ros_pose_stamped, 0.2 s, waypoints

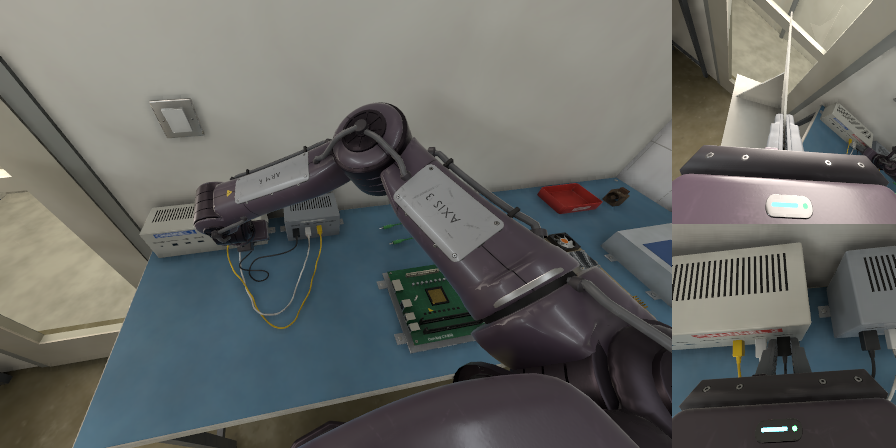R 650 -17 61, 57 -14 -81, -25 -97 -1, 19. L 438 570 378, 77 -3 -63, 25 -91 34, 3. Base. Head -25 46. Camera 129 -30 598, 63 -30 -72, -42 -91 0
right_pose: {position: {x: 0.6501, y: -0.0173, z: 0.0609}, orientation: {x: 0.944, y: -0.120, z: 0.307, w: 0.035}}
right_gripper: {position: 0.0187}
left_pose: {position: {x: 0.4382, y: 0.5704, z: 0.3782}, orientation: {x: 0.884, y: 0.189, z: 0.416, w: 0.104}}
left_gripper: {position: 0.0027}
base: {forward: 0.0000, left: 0.0000, turn_left: 0.000}
head: {pan: -0.435, tilt: 0.802}

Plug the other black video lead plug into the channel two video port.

right_pose: {position: {x: 0.6464, y: -0.0156, z: 0.0609}, orientation: {x: 0.945, y: -0.119, z: 0.304, w: 0.034}}
right_gripper: {position: 0.0257}
left_pose: {position: {x: 0.4375, y: 0.5701, z: 0.3789}, orientation: {x: 0.885, y: 0.184, z: 0.415, w: 0.109}}
left_gripper: {position: 0.0002}
base: {forward: -0.0002, left: 0.0002, turn_left: 0.000}
